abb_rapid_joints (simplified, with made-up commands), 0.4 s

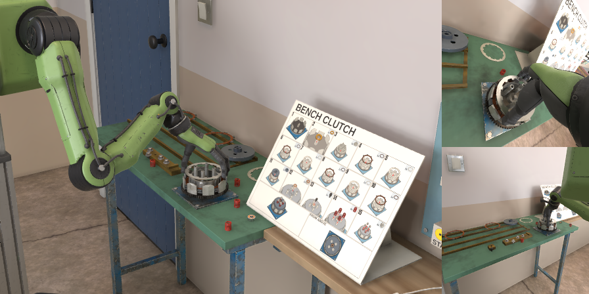R joints -7 28 126 -94 54, 410 -319 72, 0 3 -100, 72 -70 -2, 96, tips 16 -5 125, 22 114 119, 4 115 121, -15 112 118. Torso joints 714. Base. Camera -577 -1614 844, 58 71 -40, 78 -63 1
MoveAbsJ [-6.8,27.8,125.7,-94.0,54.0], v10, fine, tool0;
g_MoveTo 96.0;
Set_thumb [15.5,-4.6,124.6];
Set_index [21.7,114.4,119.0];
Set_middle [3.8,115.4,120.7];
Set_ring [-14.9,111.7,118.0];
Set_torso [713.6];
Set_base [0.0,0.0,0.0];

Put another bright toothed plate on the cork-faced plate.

MoveAbsJ [-6.8,27.8,125.5,-93.9,54.1], v10, fine, tool0;
Set_thumb [13.5,-11.6,122.6];
Set_index [23.7,116.4,118.0];
Set_middle [3.8,118.4,119.7];
Set_ring [-15.9,114.7,116.9];
